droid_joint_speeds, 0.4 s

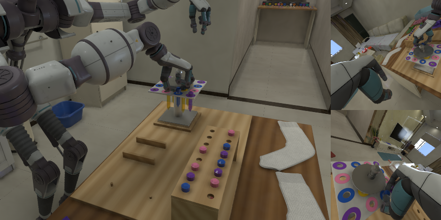R joints 104 28 -75 106 54 -69 38, 736 96 183, 5 2 -100, 77 63 5, 6, tips 24 39 133, 27 74 135, 9 55 78. L joints 84 78 -32 105 90 -77 -2, 672 483 346, 1 0 -100, -91 42 -1, 17, tips 22 -32 153, 23 -85 155, 9 -54 93. Torso joints 410. Base. Camera 1095 -751 571, -39 80 -45, 90 44 -1

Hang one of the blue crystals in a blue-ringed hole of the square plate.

[-0.02, 0.00, -0.01, 0.00, -0.02, 0.01, 0.00, 1.00, 0.000, 0.000, 0.000, 0.000, 0.000, 0.000, 0.000, 0.000, 0.000, 0.00, 0.00, 0.00, 0.00, 0.00, 0.00, 0.00, 0.86, 0.000, 0.000, 0.000, 0.000, 0.000, 0.000, 0.000, 0.000, 0.000, 0.000, 0.000, 0.000, 0.000]
